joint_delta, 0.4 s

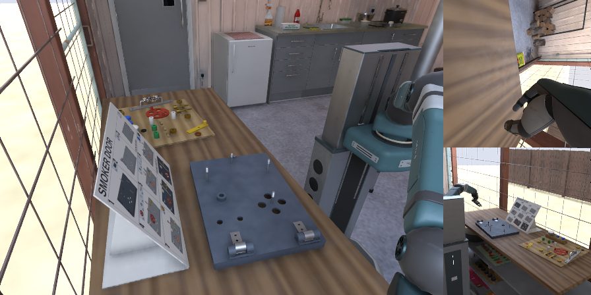R joints 48 60 50 30 -70, 572 -601 108, -18 -64 -75, 96 6 -28, 12, tips 15 28 125, 15 66 126, 7 44 74. Torso joints 630. Base. Camera 610 -792 581, -80 28 -53, 32 95 1

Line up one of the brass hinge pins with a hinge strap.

R500499502499500501t500500500i500500500m500500500 B421500500
